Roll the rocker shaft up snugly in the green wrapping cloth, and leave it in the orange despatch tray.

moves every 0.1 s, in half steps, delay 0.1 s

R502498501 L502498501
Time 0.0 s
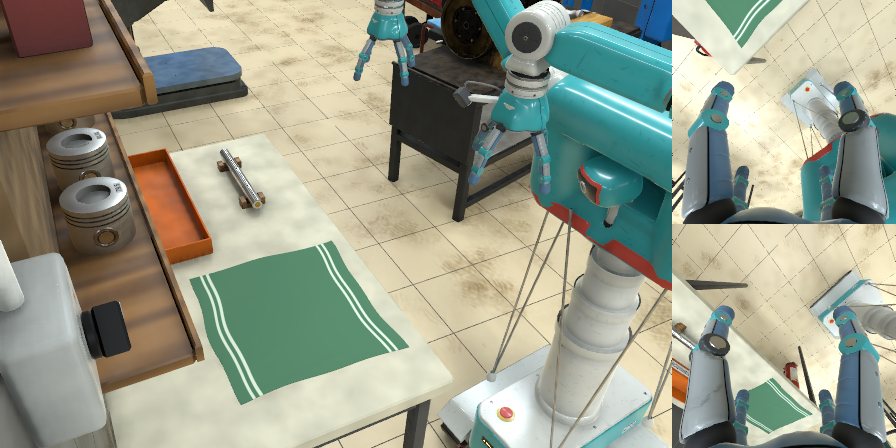C537 R529635567500600500552500415126t500427623i572500623m500572623r428500623e582595615 L569626454500600500448500585126t500573623i573500623m500427623r427500623e628587414

B502500496
B506500487
B511500473
B516499459
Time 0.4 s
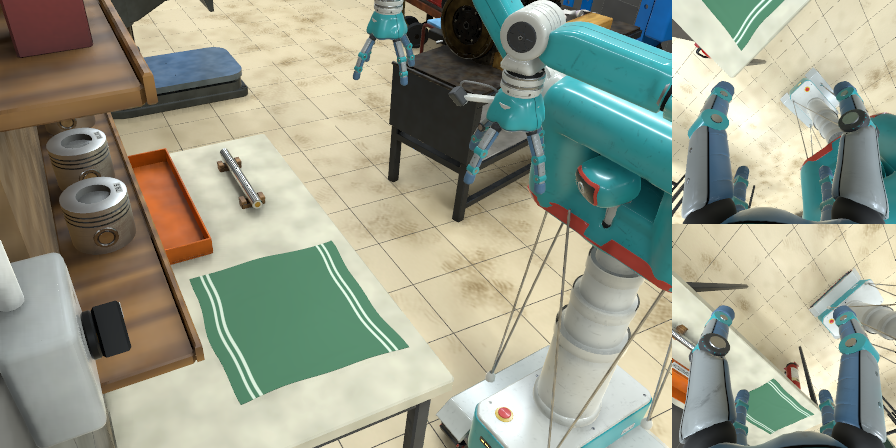C537 R529635569500600500550500414126t500427623i572500623m500572623r428500623e583595615 L567626455500600500450500587126t500573623i573500623m500427623r427500623e626587413

R500498503 L499498502 B522497449
B526496442
L497498503 B529495440
B531493440
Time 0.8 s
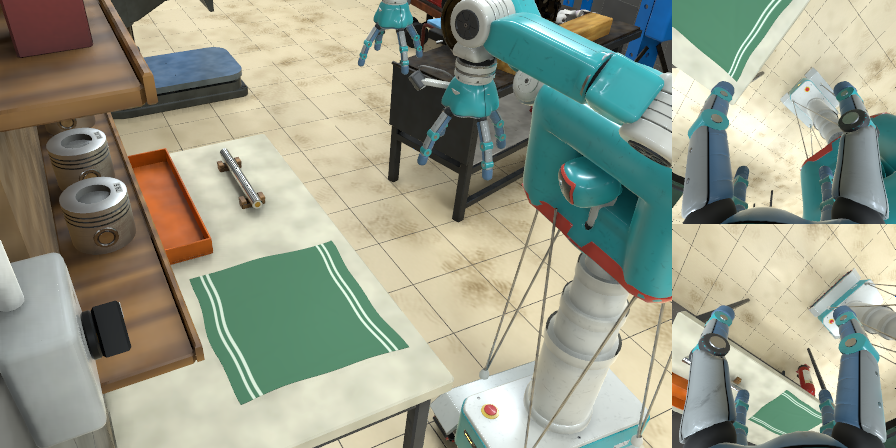C537 R536635589500600500531500405126t500427623i572500623m500572623r428500623e599595623 L548626470500600500470500595126t500573623i573500623m500427623r427500623e595587416

B533491443
B532490446
B531488449
B529486456
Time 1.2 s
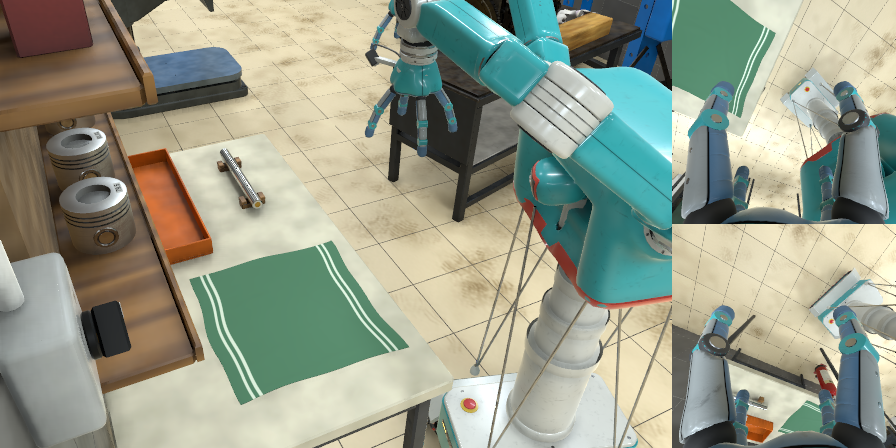C537 R545635607500600500509500400126t500427623i572500623m500572623r428500623e614595626 L530626488500600500492500600126t500573623i573500623m500427623r427500623e564587425

B526484464
B523483473
B519481485
L501496498 B514480497
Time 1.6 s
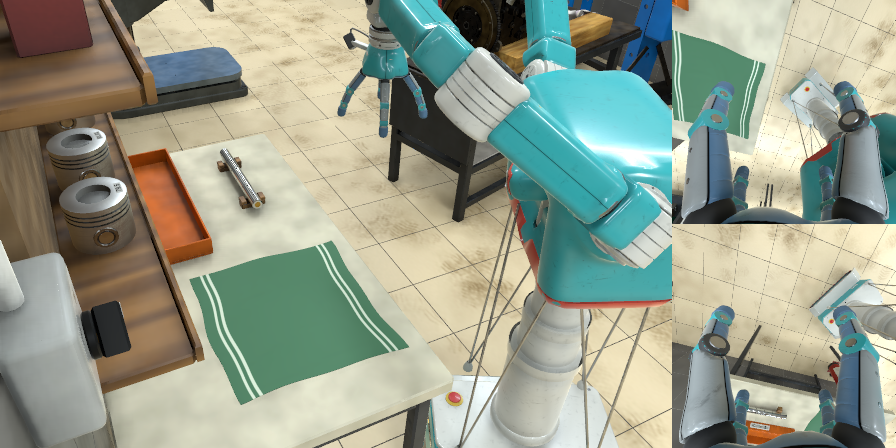C537 R553635616499600500495500400126t500427623i572500623m500572623r428500623e623595626 L522626501500600500506500600126t500573623i573500623m500427623r427500623e548587433

R500498500 B509479510
R501496498 L503496497 B509479520
B516479529
B525480547
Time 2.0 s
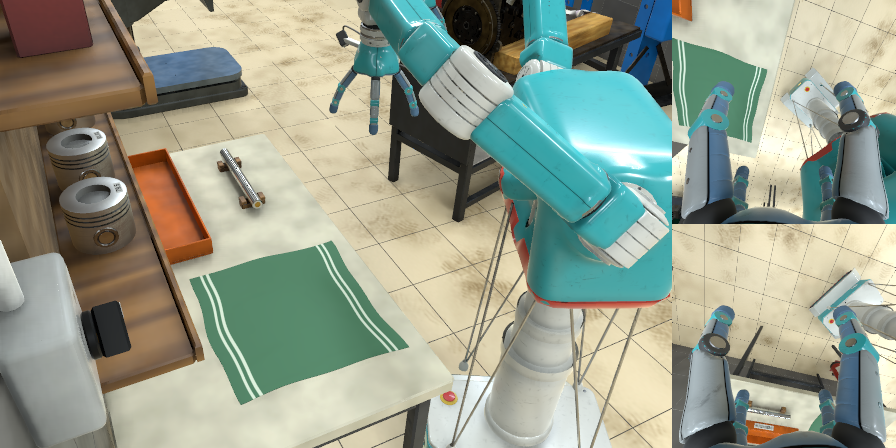C537 R550635617499600500494500400126t500427623i572500623m500572623r428500623e622595626 L518626501499600500507500600126t500573623i573500623m500427623r427500623e543587435

R493500499 L494502498 B534482570
R493498497 B541484587
R497498497 L498498496 B545486597
R498498499 B547489599
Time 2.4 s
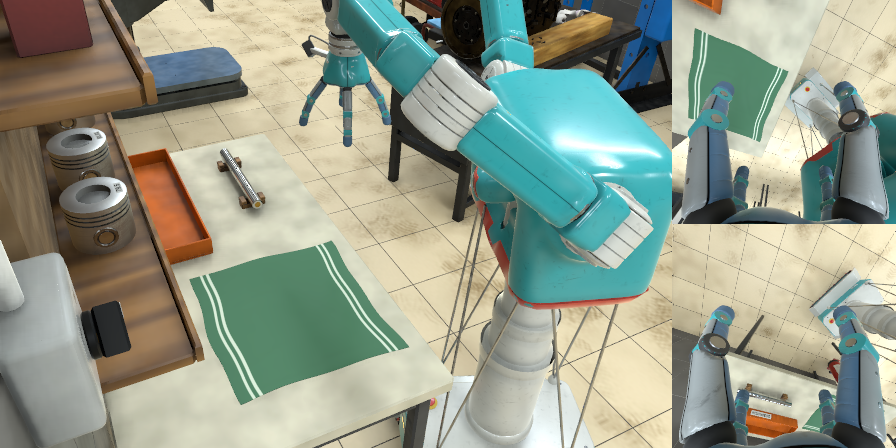C537 R514635606500600500509500400126t500427623i572500623m500572623r428500623e583595625 L501626486499600500491500600126t500573623i573500623m500427623r427500623e535587424

B547492598
B545495592
B539497582
B531499565
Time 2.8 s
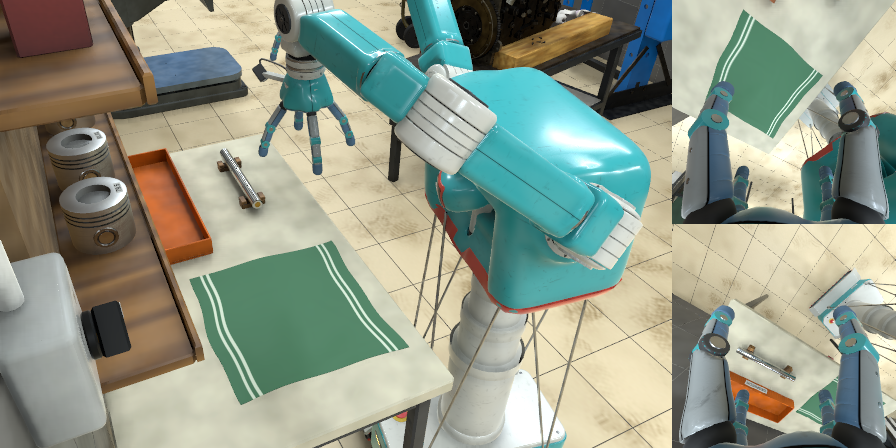C537 R479635586500600500527500404126t500427623i572500623m500572623r428500623e549594619 L488627466500600500473500596126t500573623i573500623m500427623r427500623e534587413

R507496501 B521501543
R507496503 L505496504 B511502521
hold
R508496506 L508494506
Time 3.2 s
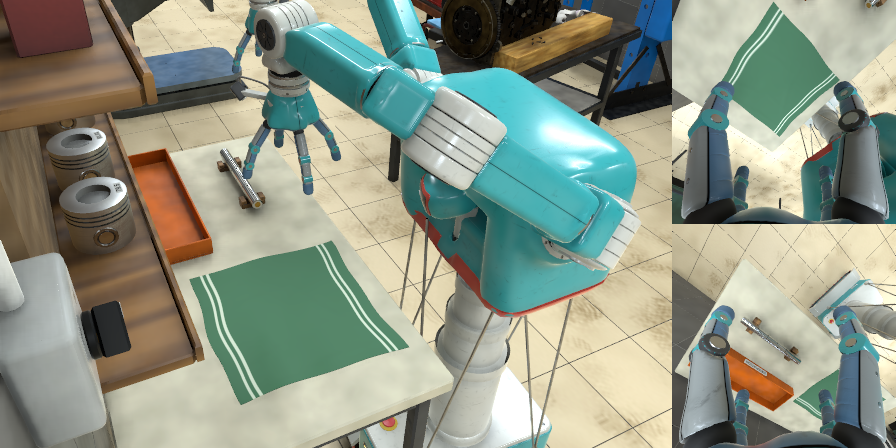C537 R464635574500600500537500407126t500427623i572500623m500572623r428500623e525595612 L485626456500600500464500593126t500573623i573500623m500427623r427500623e535587405

hold
hold
L500498500
hold
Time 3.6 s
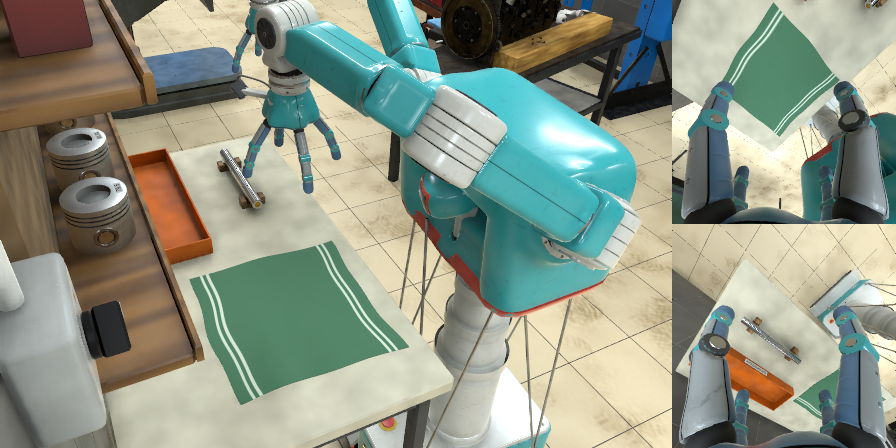C537 R464635574500600500537500407126t500427623i572500623m500572623r428500623e525595612 L484626456500600500464500593126t500573623i573500623m500427623r427500623e535587405

hold
hold
B500500500
Li504500498r496500498
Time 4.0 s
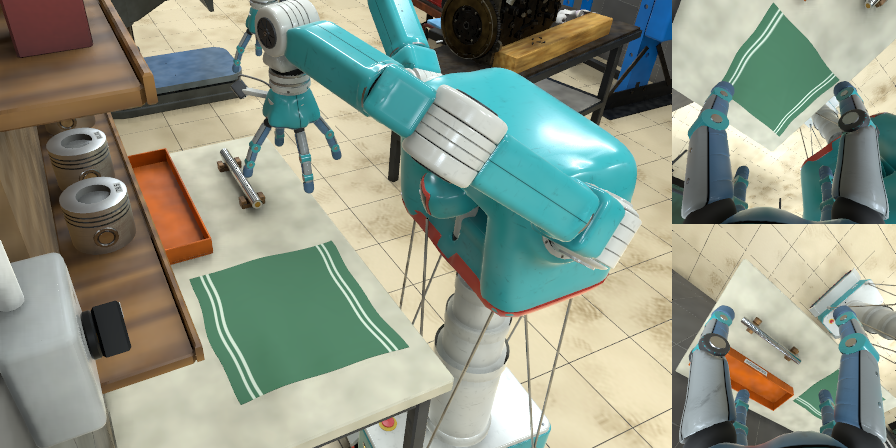C537 R464635574500600500537500407126t500427623i572500623m500572623r428500623e525595612 L484626456500600500464500593126t500573623i573500623m500427623r427500623e535587406

Li512500494r488500494
Li515500492r485500492
Li513500492r487500492
Li511500492r489500492
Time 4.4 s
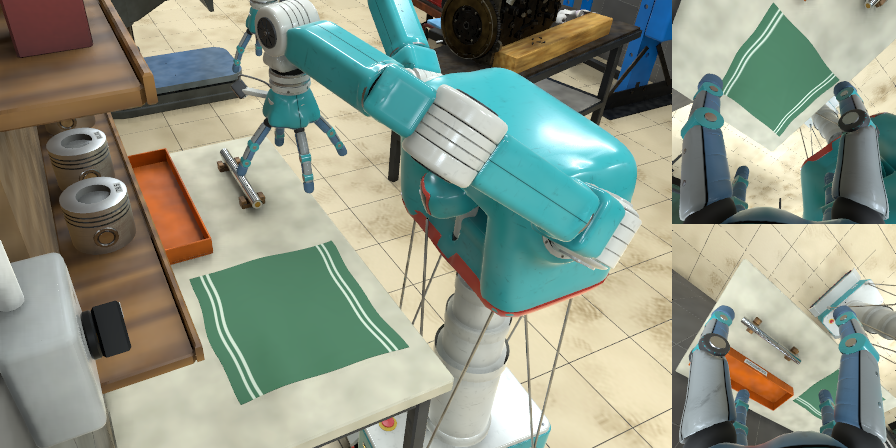C537 R464635574500600500537500407126t500427623i572500623m500572623r428500623e525595612 L484626456500600500464500593126t500573623i585500617m500427623r415500617e535587406

Li510500492r490500492
Li507500495r493500495
Li504500497r496500497
hold
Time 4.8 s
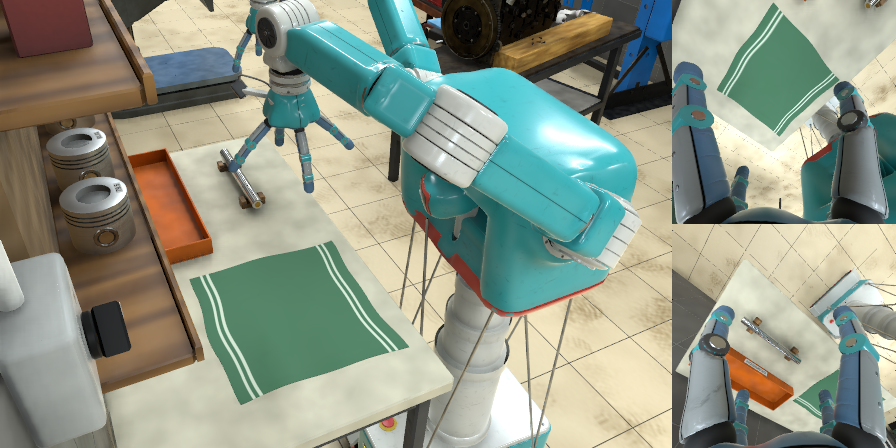C537 R464635574500600500537500407126t500427623i572500623m500572623r428500623e525595612 L484626456500600500464500593126t500573623i596500609m500427623r404500609e535587406

R500500503
R499504504497496500500
R497510507497492500500 Li501500499
R493518512496488499500e491528518 Lr499500499
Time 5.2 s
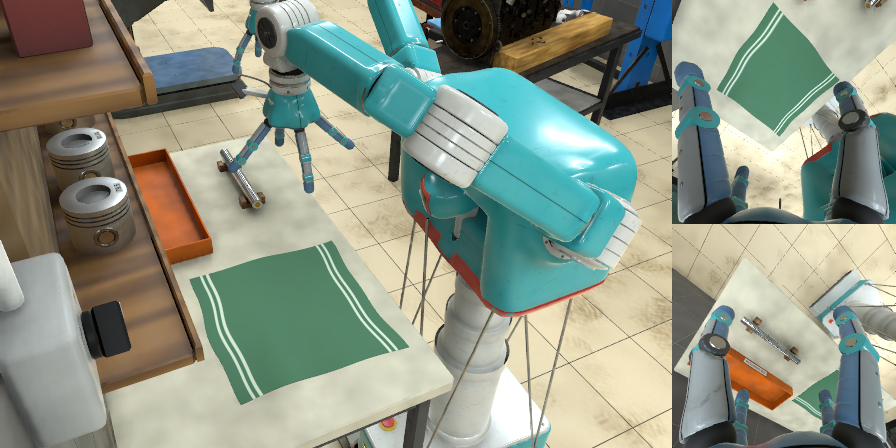C537 R464636575500600498539499408126t500427623i572500623m500572623r428500623e525595613 L484626456500600500464500593126t500573623i595500610m500427623r404500609e535587405

R491526511494484501500e484540523
R487532507494480501500e481542520 Li502500498
R483536499494476501500e473544517
R480540489496470499500e466548514
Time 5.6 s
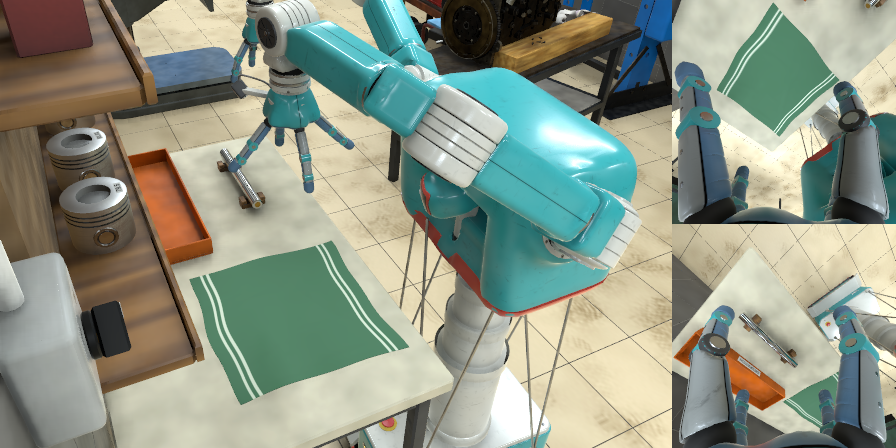C537 R460644576500600494553495415126t500427623i572500623m500572623r428500623e520605618 L484626456500600500464500593126t500573623i595500610m500427623r405500609e535587405

R480542481496466499500e459546506
R478540470497464500500e454544499
R477536461500462503500e448540491
R478532457503460503500e450530485
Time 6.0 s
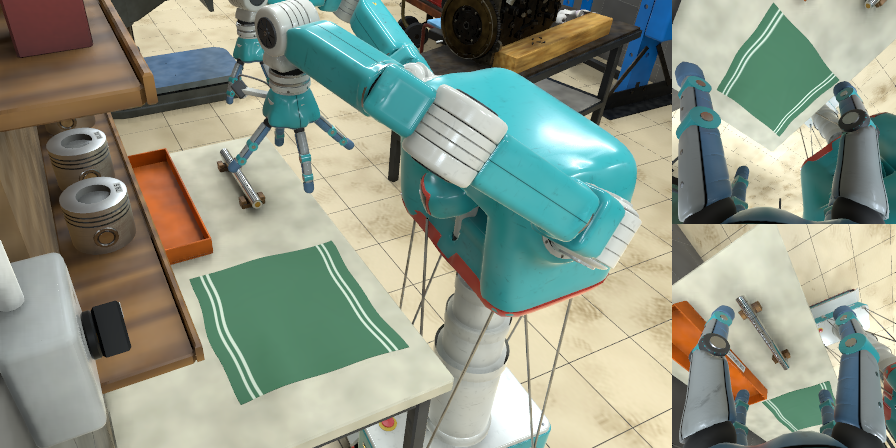C537 R456652571502600492571493430126t500427623i572500623m500572623r428500623e513613618 L484626456500600500464500593126t500573623i595500610m500427623r405500610e535587405

R481524454505460504500e452518479
R484518453505462504500e456512478
R487514459506468502500e460506476
R491508464506474502500e468504479
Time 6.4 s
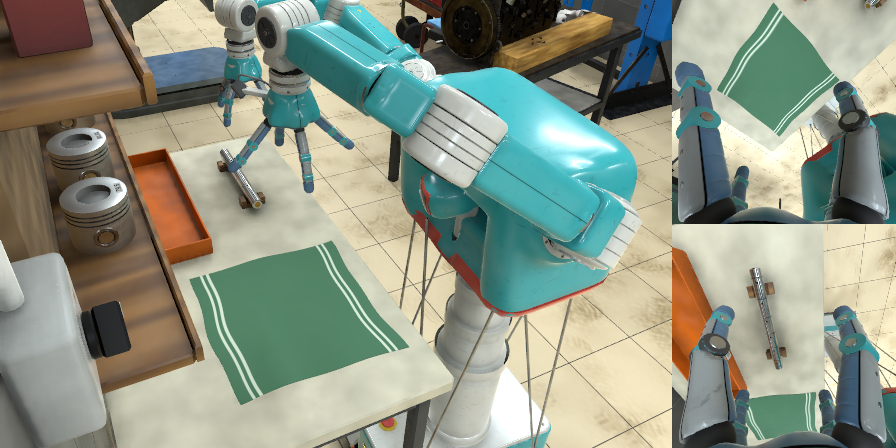C537 R451658561502600496589497454126t500427623i572500623m500572623r428500623e502618614 L484626456500600500464500593126t500573623i595500610m500427623r405500610e535587405

R494502472505480504500e477504484
R498500483503486503500e486500489
R501500493
R501498498
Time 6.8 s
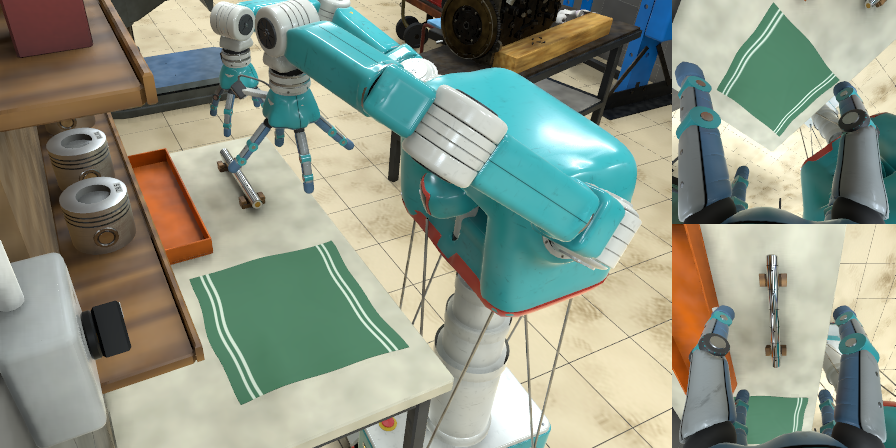C537 R450659556501600500594499466126t500427623i572500623m500572623r428500623e496619610 L484626456500600500464500593126t500573623i595500610m500427623r405500610e535587405

hold
hold
hold
hold
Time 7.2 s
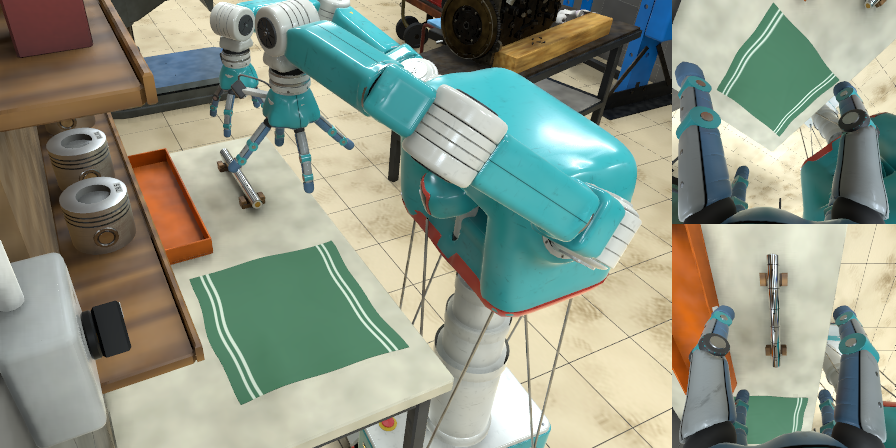C537 R450659556501600500594499466126t500427623i572500623m500572623r428500623e496618610 L484626456500600500464500593126t500573623i595500610m500427623r405500610e535587405

R502494501
hold
hold
hold
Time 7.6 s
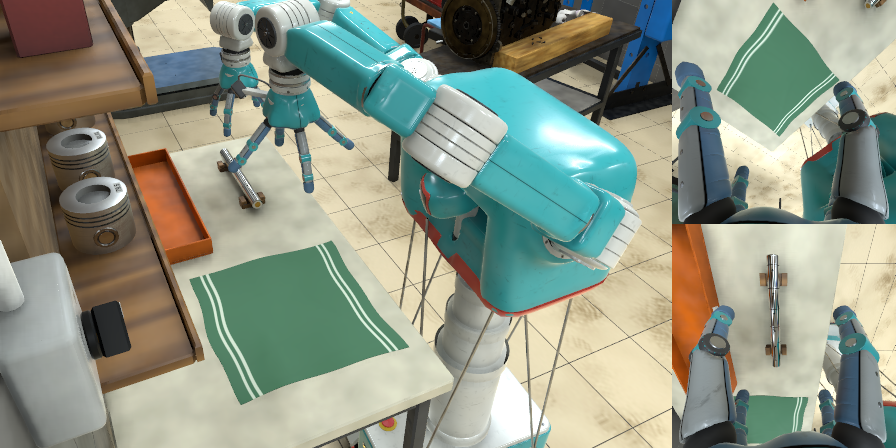C537 R450659556501600500594499466126t500427623i572500623m500572623r428500623e496618610 L484626456500600500464500593126t500573623i595500610m500427623r405500610e535587405

R502500501t500508500i492500500m500492500r508500500 L509506495500492500500t500491500m500509500
R500504500t500512500i488500500m500488500r512500500 L519514487500484500500t500488500m500512500
R501508498t500511500i489500500m500489500r511500500 L527522476500476500500t500489500m500511500
R500512497t500508499i490500499m500490499r510500499 L532528470500470500500t500492499m500510499
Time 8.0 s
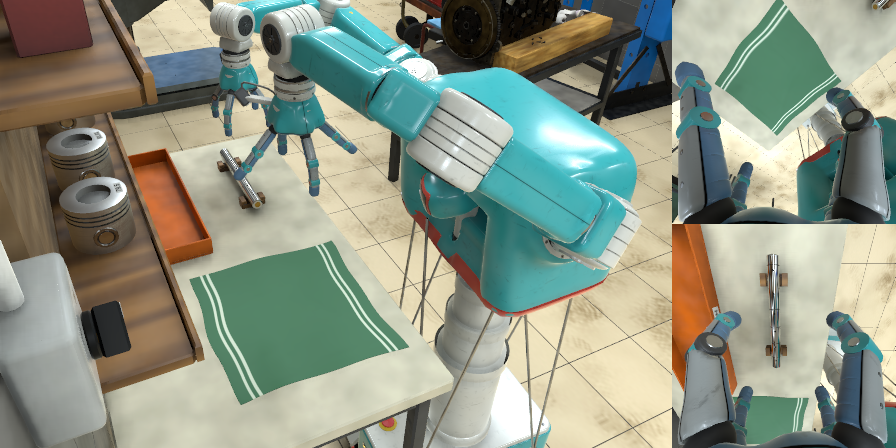C537 R450660556501600500594499466110t500438624i561500624m500561624r439500624e496619610 L488630453499600500453500589109t500561623i595500610m500439624r405500610e537587400

R498514499502500501500t500506500i490500500m500490500r510500500 L536532468500466500500t500494500m500511500
R498514499t500505500i489500500m500489500r511500500 L538534469500464500500t500495500m500511500
R500514500t500506500i488500500m500488500r512500500 L539534467500464500500t500494500m500512500
R500514500t500507500i490500500m500490500r510500500 L538534466500464500500t500493500m500512500
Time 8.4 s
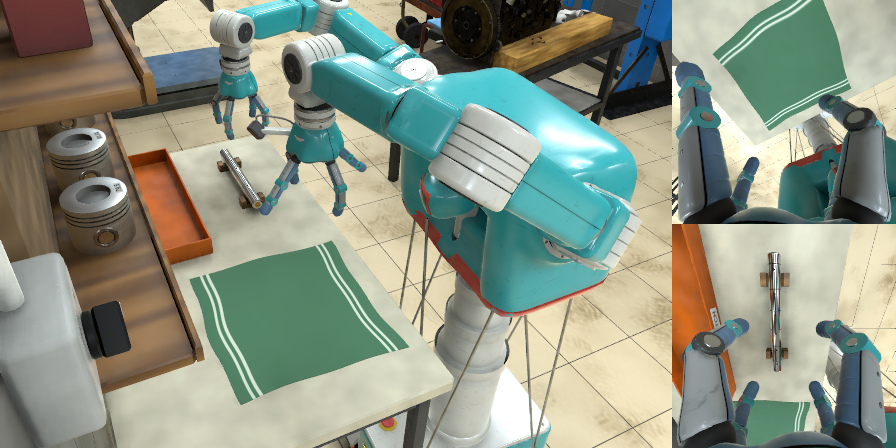C537 R449663556500600500594500466093t500445623i551500623m500551623r449500623e496619610 L494637446499600500434500575092t500555623i595500610m500449623r405500610e541587393

R498514499t500508500i496500500m500496500r504500500 L538534466500464500500t500493500m500512500
R498514499t500508500i497500500m500497500r503500500 L536532468501464498500t500492500m500505500
R498514499t500499500i494500499m500494499r506500499 L536534468500464497500t500492500m500505500e531496468
R498514499t500511499i477500495m500477495r523500495 L538534466498464499500t500493500i501500499
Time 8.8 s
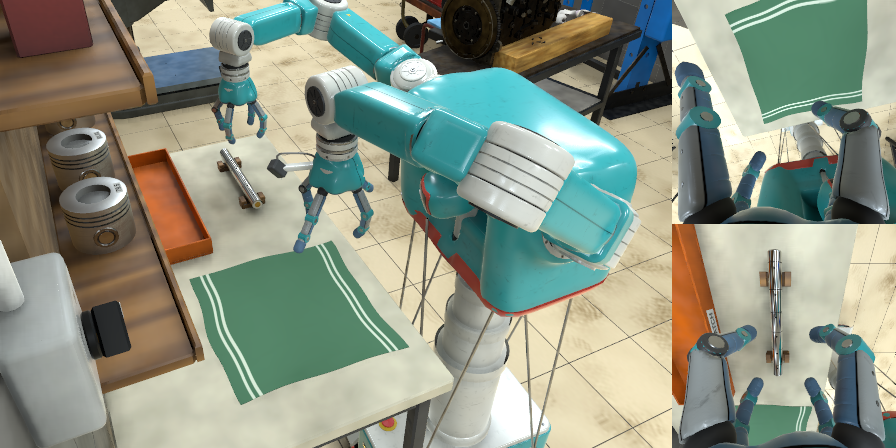C537 R449667556500600500594500466076t500454623i544500623m500544623r456500623e495620610 L502645439500600500416499554072t500546623i595500610m500460623r405500610e547587383

R498514499499500502500t500502500i497500500m500497500r503500500 L539532467500464500500m500503500
R498514499t500503500i506500501m500506501r494500501 L538534469500466500500t500495500
R498514499 L536534468500466500500t500498499m500504499r499500499
R498514499 L538534466500464500500t500491498i500500499m500513497r501500500
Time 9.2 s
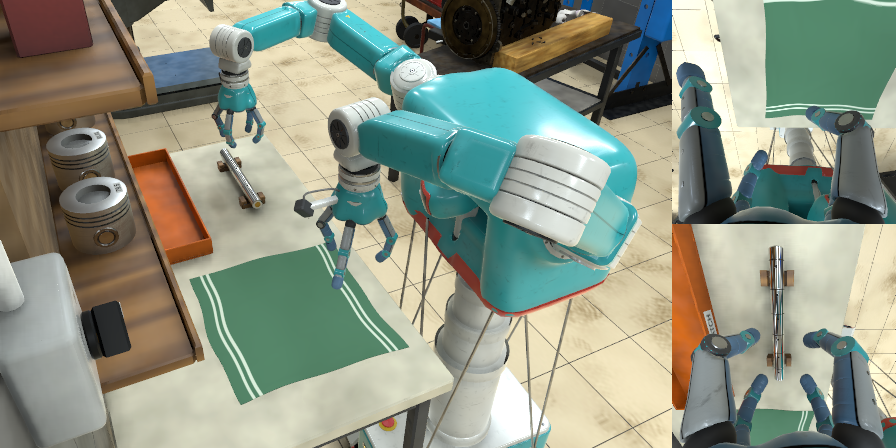C537 R448671555500600500594500466068t500458623i538500623m500538623r462500623e495621610 L510653432500600500405500530062t500539623i594500610m500463623r405500610e554587377

R498514499 L538534466500464500500t500498500i502500498m500503500r499500499
R498514499 L538534466500464500500i503500497m500497501r497500497
R498514499 L536534468498464499500i503500497m500493501r498500498
R498514499 L536534468498464499500i503500497r497500497
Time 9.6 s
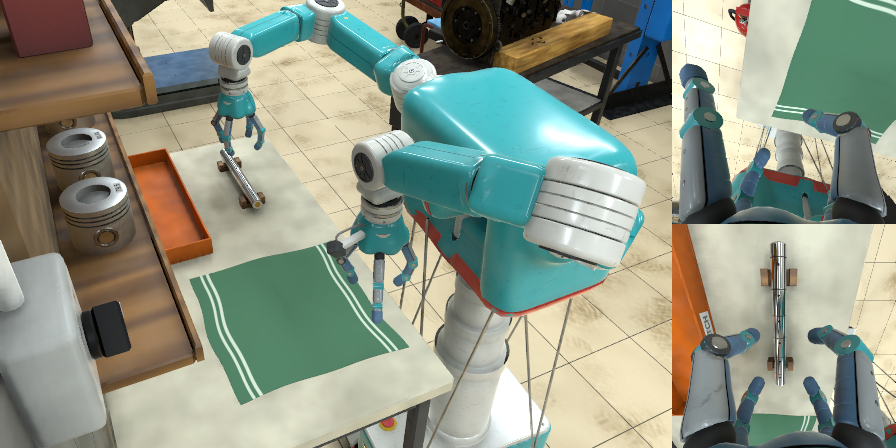C537 R447674555500600500594500466071t500458623i542500623m500542623r458500623e494623610 L518661424500600500400500503055t500536623i593500611m500467623r406500611e561588370

R498514499 L536534468500466500500r498500498e533506478
R500512500 L539534467500466500500r498500498
R500512500 L537530471500466500500
R498512499 L533528472500468500500
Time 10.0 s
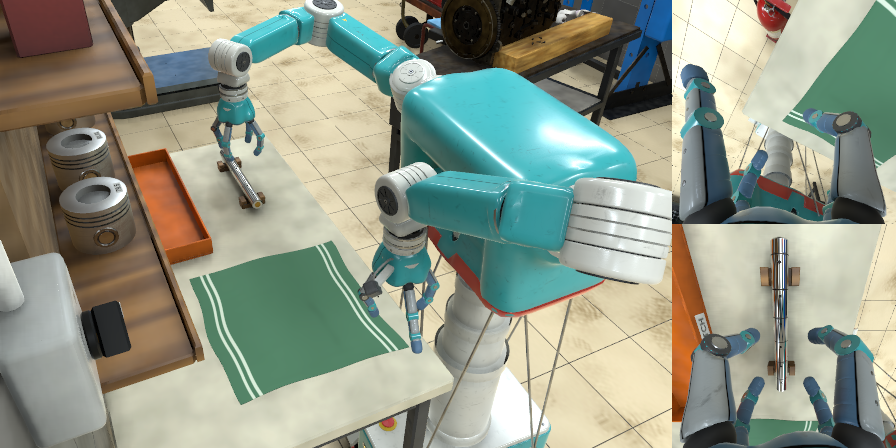C537 R447678555500600500594500466071t500458623i542500623m500542623r458500623e494624610 L526669417500600500403500476059t500536623i593500612m500464623r407500612e568590365

R498510499 L525522476498476499500r498500498
R500506500 L518516484500484500500
L511506493500492500500r496500496
L504500498
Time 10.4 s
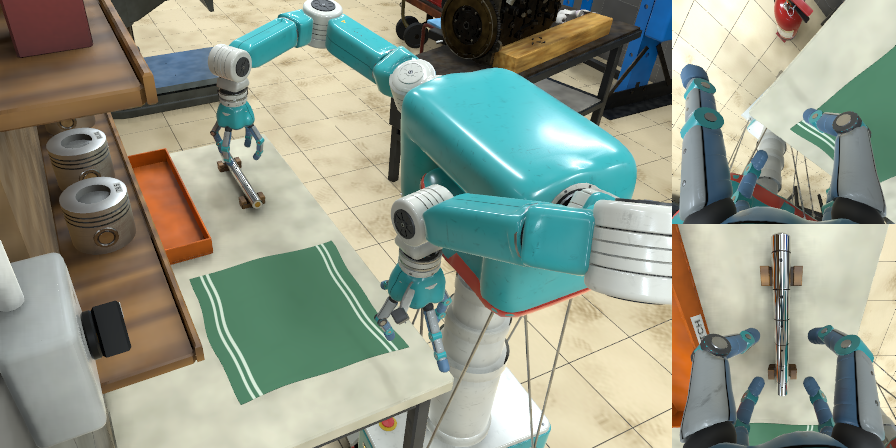C537 R446680554500600500594500466071t500458623i542500623m500542623r458500623e493625609 L531674412500600500408500460059t500536623i593500612m500464623r409500613e574593361

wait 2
R500496500
hold
L502496501
L503494500
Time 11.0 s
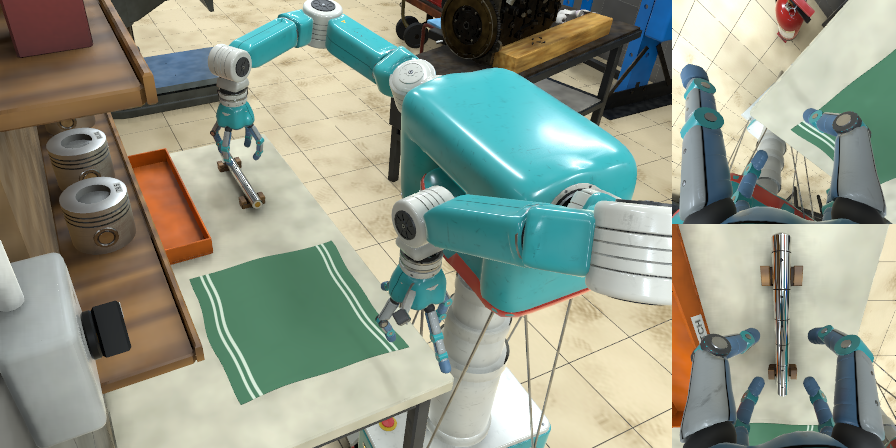C537 R446680554500600500594500466071t500458623i542500623m500542623r458500623e493625609 L531674412500600500408500460059t500536623i593500612m500464623r408500612e573593361

hold
hold
L500498500
hold
R502508501t500505500i495500500m500495500r505500500
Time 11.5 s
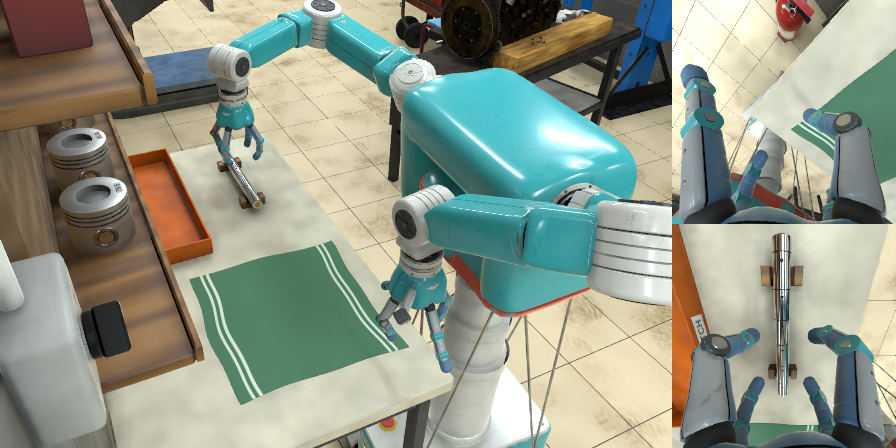C537 R446680554500600500594500466071t500458623i542500623m500542623r458500623e493625609 L531674412500600500408500460059t500536623i593500612m500464623r408500612e574593361

R499526502
R497544503t500505500i495500500m500495500r505500500
R497554503t500505500i495500500m500495500r505500500
R496552502t500505500i495500500m500495500r505500500
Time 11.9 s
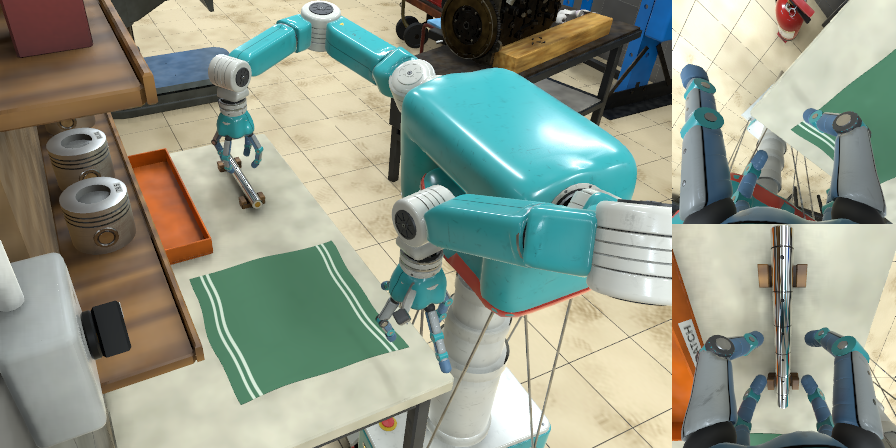C537 R445688555500600500594500466062t500463623i538500623m500538623r462500623e493627609 L531674412500600500408500460059t500536623i593500612m500464623r408500612e574593361

R496542502t500506500i495500500m500495500r505500500
R497528503t500506500i495500500m500495500r505500500
R502510501t500506500i495500500m500495500r505500500
Rt500506500i495500500m500495500r505500500
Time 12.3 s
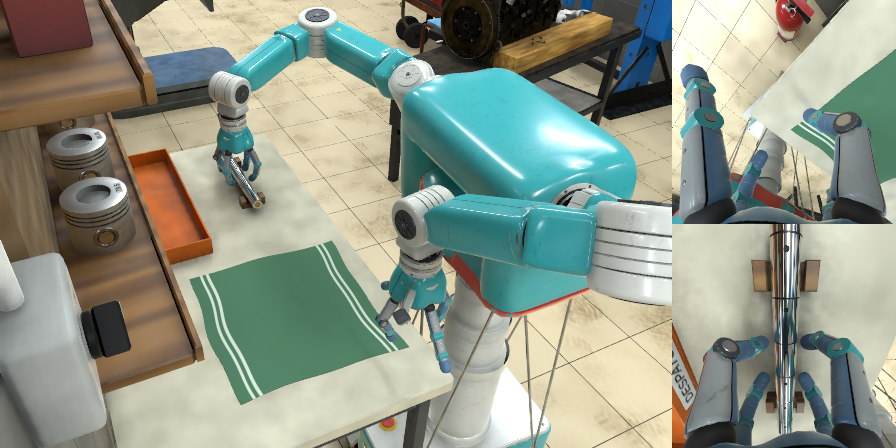C537 R445696555500600500594500466049t500470623i532500623m500532623r468500623e491630609 L531674412500600500408500460059t500536623i593500612m500464623r408500612e574593361

Rt500506500i495500500m500495500r505500500
Rt500506500i495500500m500495500r505500500
Rt500506500i495500500m500495500r505500500
Rt500501500i494500500m500494500r505500500
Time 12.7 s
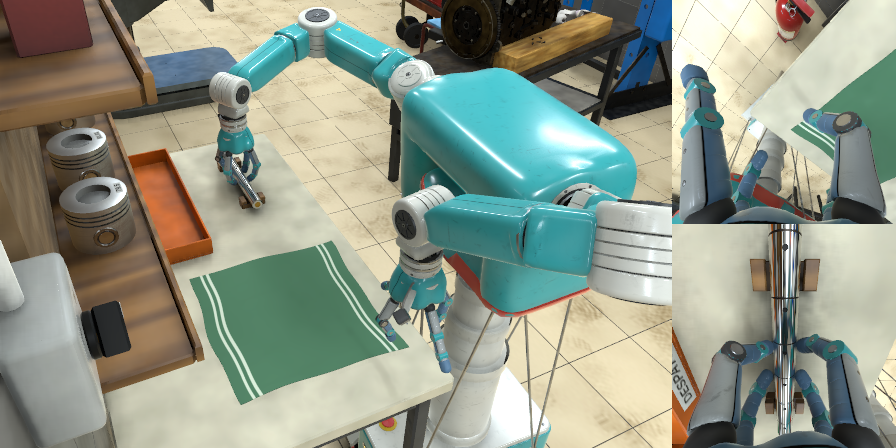C537 R445696555500600500594500466036t500477624i526500624m500526624r474500623e491631609 L531674412500600500408500460059t500536623i593500612m500464623r408500612e574593361

Ri499500500m500500499r505500500
Ri500500499m500500499r503500500
Rt500516494i481500492m500481492r517500492
Rt500526486i466500480m500466481r532500481
R502498501t500525486i466500480m500466480r531500480
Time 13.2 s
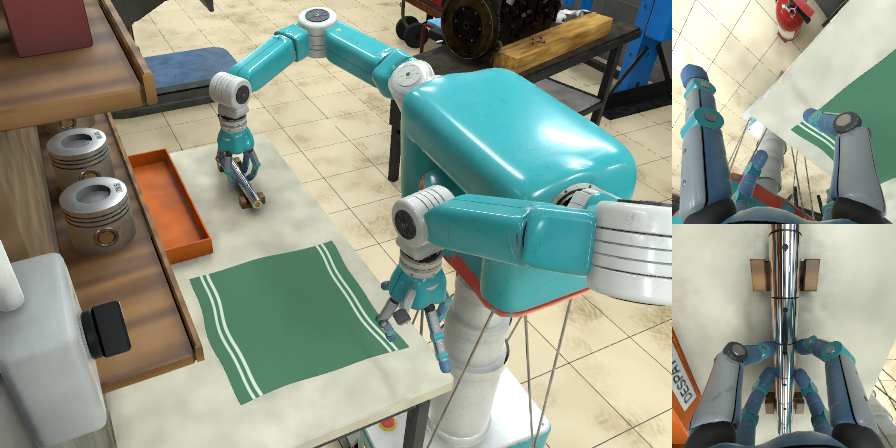C537 R445696555500600500594500466031t500479623i523500623m500523623r479500623e491631609 L531674412500600500408500460059t500536623i593500612m500464623r408500612e574593361

hold
Rm500468481
hold
R500484500 Lt500492500m500508500
R500464500 Lt500488500m500512500
R506442489t500526484i464500476m500465477r533500477 L502498501t500494500m500506500
